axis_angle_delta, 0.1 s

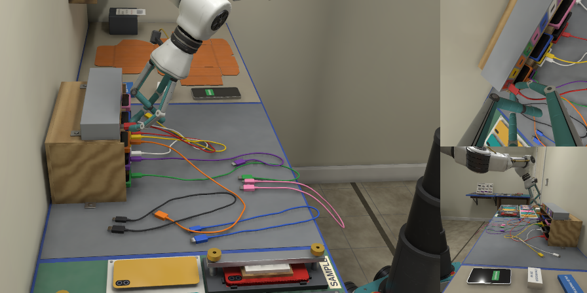R 771 -246 1034, 48 -21 -85, -80 31 -52, 40, tips 0 53 155, 12 4 199, -12 4 199. Base. Camera 1139 751 1596, -44 -74 -50, -87 48 5

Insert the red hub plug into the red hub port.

position: 0.4 -0.1 0.0; rotation: -0.28 -0.96 -0.05 0.1; gripper: 2.5; thumb: 0.0 0.0 0.0; index: -1.8 -0.3 -0.6; middle: 1.8 -0.4 -0.6
base: 0.0 0.0 0.0
